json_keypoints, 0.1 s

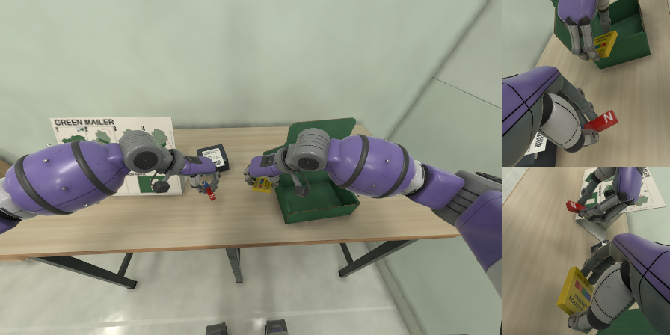R 411 -90 150, 25 -11 -96, 40 92 0, 51, tips 14 10 125, 24 78 125, 6 75 126, -10 43 56. L 412 78 149, 0 0 -100, -47 88 0, 11, tips 15 -32 124, 24 -56 126, 7 -58 125, -10 -43 56. Base. Camera 88 -10 571, 68 -9 -73, -13 -99 0
{"right": {"points": [381.3, -76.6, 265.2, 397.2, -122.4, 149.8, 425.5, -57.2, 149.7], "thumb": [14.3, 10.4, 124.5], "index": [24.1, 77.6, 125.4], "middle": [6.3, 75.4, 125.6], "ring": [-9.8, 43.0, 55.9]}, "left": {"points": [411.9, 78.5, 269.0, 405.2, 91.9, 148.9, 419.7, 64.9, 149.0], "thumb": [15.4, -31.5, 124.3], "index": [24.3, -56.4, 126.0], "middle": [7.0, -58.0, 125.3], "ring": [-10.1, -43.0, 55.8]}, "base": [0.0, 0.0, 0.000]}

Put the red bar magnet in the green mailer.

{"right": {"points": [380.8, -77.1, 265.3, 399.8, -116.0, 149.9, 422.2, -64.4, 149.9], "thumb": [15.9, 30.4, 122.6], "index": [22.8, 65.6, 123.5], "middle": [6.0, 68.4, 124.1], "ring": [-9.8, 43.1, 55.9]}, "left": {"points": [411.4, 78.0, 269.4, 407.3, 86.8, 149.4, 416.8, 69.2, 149.5], "thumb": [19.0, -52.7, 117.2], "index": [21.4, -43.9, 121.5], "middle": [6.2, -50.7, 122.1], "ring": [-10.1, -43.1, 55.8]}, "base": [-0.9, -31.3, 0.003]}
